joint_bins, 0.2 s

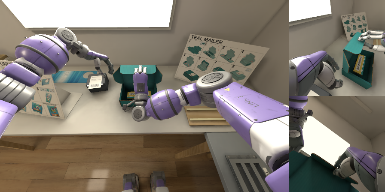R joints 91 15 -119 96 -49 -109 115, 555 -3 1000, 98 -6 -19, 19 -1 98, 0, tips 14 42 124, 22 56 126, 4 56 126, -13 55 123. L joints 93 34 -61 53 100 -78 -22, 593 174 962, -39 -23 -89, -71 69 14, 33, tips 15 -23 124, 21 -71 126, 4 -71 125, -12 -71 122. Torso joints 453. Base. Camera 149 -5 1329, 59 -4 -80, -7 -100 0

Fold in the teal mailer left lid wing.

125 128 129 124 123 130 129 0 128 128 128 128 128 128 128 128 128 128 128 128 128 128 128 127 128 128 128 88 128 128 128 128 128 128 128 128 128 128 128 128 128 128 128 128
